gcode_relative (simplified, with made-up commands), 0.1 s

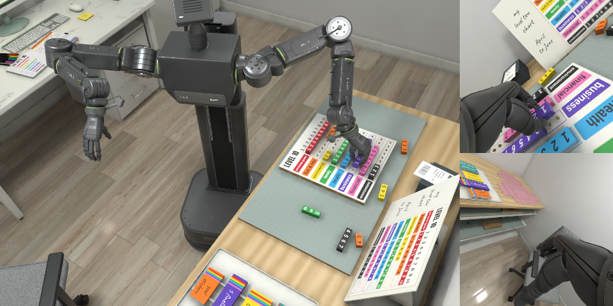R 420 -259 1083, 0 0 -100, 100 0 0, 81, tips 13 -10 103, 18 89 104, 3 90 105, -11 90 102, -24 88 86. L 186 596 891, 0 1 -100, -35 -94 -1, 8, tips 13 -25 104, 13 -53 105, 6 -37 58, -8 -31 53, -18 -33 47. Base. Camera 1250 436 2099, -64 -19 -75, -21 97 -8

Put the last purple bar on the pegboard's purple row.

T2 G91 G1 X0.7 Y-0.3 Z-0.8 A0.0 B0.0 C0.0 S0.0
